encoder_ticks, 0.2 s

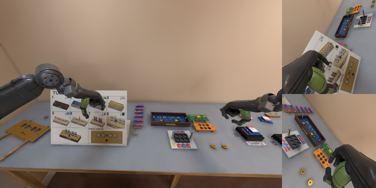R joints 88 64 -74 91 93 -68 -6, 538 -319 975, -1 0 -100, 84 54 -1, 4, tips 17 33 106, 18 61 108, 7 44 74, -10 40 66, -22 39 59. L joints 89 78 -66 116 95 -78 10, 422 304 1016, -5 2 -100, -87 49 6, 40, tips 15 -9 124, 14 -84 125, 7 -43 74, -10 -40 66, -22 -39 60. Torso joints 342. Base. Camera 112 17 1334, 83 18 -52, 21 -98 0
3049,2778,1209,3086,3110,1270,1975,4,17,33,106,18,61,108,7,44,74,-10,40,66,-22,39,59,3064,2934,1302,3367,3127,1163,2166,40,15,-9,124,14,-84,125,7,-43,74,-10,-40,66,-22,-39,60,342,0,0,2048

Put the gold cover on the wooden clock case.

3048,2782,1210,3089,3110,1271,1975,4,17,33,106,18,61,108,7,44,74,-10,40,65,-21,40,59,3065,2935,1303,3372,3127,1162,2170,39,14,-9,124,14,-84,125,7,-43,74,-10,-40,65,-21,-39,60,342,1,55,2113
